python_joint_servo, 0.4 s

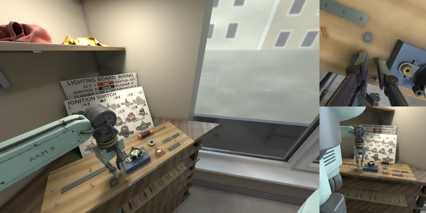R joints -68 109 69 131 -118 -93 -93, 551 -19 62, 0 0 -100, 44 -90 0, 14. Torso joints 585. Base. Camera 236 -44 484, 77 -43 -47, -48 -87 0
arm.servo_j([-1.185, 1.904, 1.199, 2.279, -2.065, -1.620, -1.621])
arm.gripper.move(0.014)
torso.move(0.585)
base.move(0.000, 0.000, 0.000)

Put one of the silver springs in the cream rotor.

arm.servo_j([-1.179, 1.891, 1.224, 2.282, -2.051, -1.612, -1.621])
